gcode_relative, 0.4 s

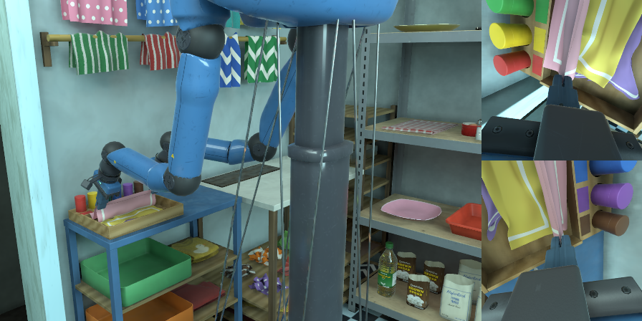R 596 -3 814, 50 0 -86, 86 0 50, 2. L 598 217 813, 50 -1 -87, -87 0 -50, 2. Base. Camera -734 965 1323, 66 -71 -24, -74 -68 -1

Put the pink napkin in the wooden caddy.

T1 G91 G1 X-17.1 Y-0.6 Z-16.1 A0.1 B-1.8 C0.0 S4.9
T2 G91 G1 X-16.9 Y0.0 Z-15.7 A0.2 B-1.8 C0.0 S0.0
